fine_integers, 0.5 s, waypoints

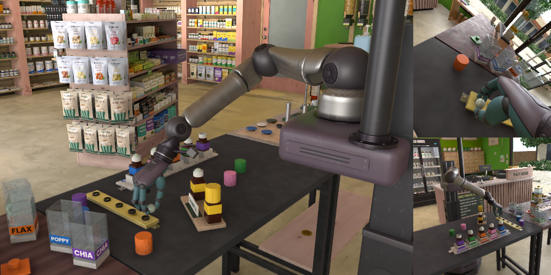R 497 237 47, 0 0 -100, 16 99 0, 20, tips 15 29 124, 24 64 125, 6 64 125, -10 41 60, -21 40 54. Base. Camera -285 916 582, 62 -73 -30, -76 -65 0
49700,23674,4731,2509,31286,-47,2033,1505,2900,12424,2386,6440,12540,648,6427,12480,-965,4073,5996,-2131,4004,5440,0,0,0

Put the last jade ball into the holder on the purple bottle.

55539,10952,8729,7986,30377,-39,569,1587,3349,12345,2286,6216,12422,643,6211,12413,-973,4109,5966,-2096,4020,5417,-5,13,0
